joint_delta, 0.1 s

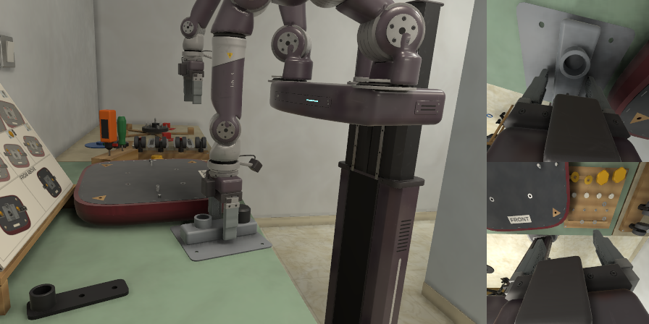R joints 43 7 33 107 0 32 -43, 298 -413 1073, 0 0 -100, 0 -100 0, 94. L joints -21 53 35 91 4 1 19, 365 70 825, -1 0 -100, 4 -100 0, 73. Torso joints 829. Base. Camera 641 777 1156, -40 -89 -23, -91 40 4

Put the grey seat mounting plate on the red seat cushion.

L500498516486513498487500 B500500500
